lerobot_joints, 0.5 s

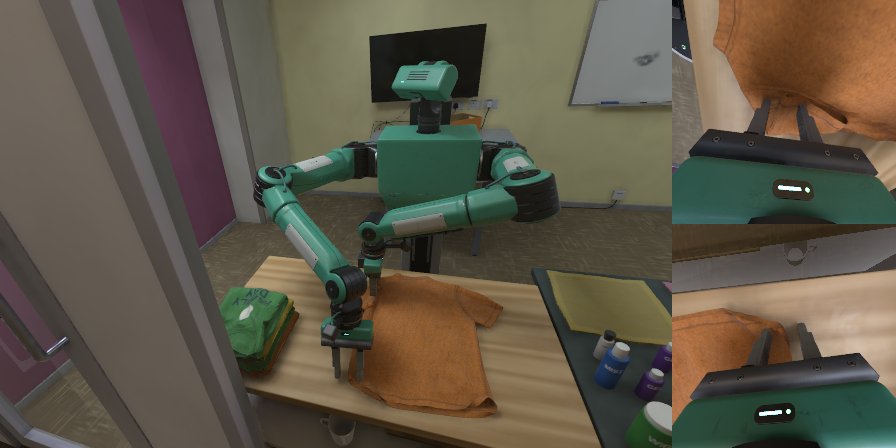R joints 97 26 -114 81 -96 56 -125, 741 -130 821, 34 6 -94, 9 -100 -3, 40. L joints 99 -1 -109 100 -85 70 14, 439 -125 822, 0 -1 -100, 100 8 0, 40. Torso joints 541. Base. Camera 1184 15 1458, -83 -28 -48, -28 96 -7
{"right_j1.pos": 97.2, "right_j2.pos": 25.6, "right_j3.pos": -114.0, "right_j4.pos": 81.0, "right_j5.pos": -95.9, "right_j6.pos": 56.4, "right_j7.pos": -125.1, "right_grip.pos": 36, "left_j1.pos": 99.0, "left_j2.pos": -0.8, "left_j3.pos": -108.7, "left_j4.pos": 100.2, "left_j5.pos": -84.6, "left_j6.pos": 69.5, "left_j7.pos": 13.5, "left_grip.pos": 36, "t1.pos": 541.3, "forward.pos": 0.0, "left.pos": 0.0, "turn_left.pos": 0.0}

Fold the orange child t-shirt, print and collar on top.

{"right_j1.pos": 96.5, "right_j2.pos": 25.2, "right_j3.pos": -114.1, "right_j4.pos": 80.1, "right_j5.pos": -96.1, "right_j6.pos": 56.0, "right_j7.pos": -125.4, "right_grip.pos": 36, "left_j1.pos": 98.9, "left_j2.pos": -0.8, "left_j3.pos": -108.7, "left_j4.pos": 100.1, "left_j5.pos": -84.6, "left_j6.pos": 69.5, "left_j7.pos": 13.4, "left_grip.pos": 36, "t1.pos": 541.2, "forward.pos": 0.0, "left.pos": 0.0, "turn_left.pos": 0.0}
